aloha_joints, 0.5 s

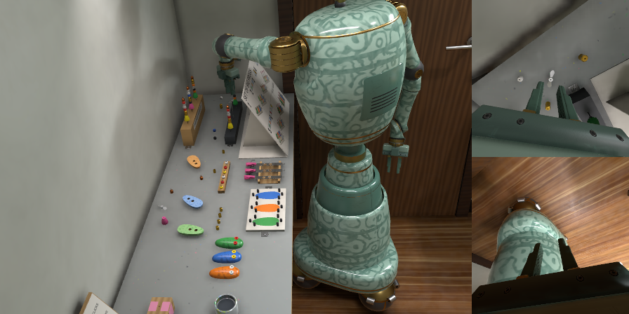R joints 6 36 -79 44 -81 27 -156, 52 -325 470, -23 30 -93, -80 -60 1, 30. L joints 92 13 -118 48 129 -78 -30, 607 174 858, -1 1 -100, -99 -11 1, 25. Torso joints 341. Base. Camera -1175 1123 1866, 73 -38 -56, -53 -84 -11
[1.598, 0.235, -2.061, 0.834, 2.246, -1.355, -0.517, 0.23, 0.111, 0.620, -1.371, 0.776, -1.414, 0.465, -2.726, 0.27, 0.341, 0.000, 0.000, 0.000]

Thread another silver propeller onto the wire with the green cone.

[1.491, 0.178, -2.038, 0.692, 2.209, -1.310, -0.576, 0.23, 0.111, 0.620, -1.370, 0.776, -1.414, 0.466, -2.727, 0.27, 0.341, 0.000, 0.000, 0.000]
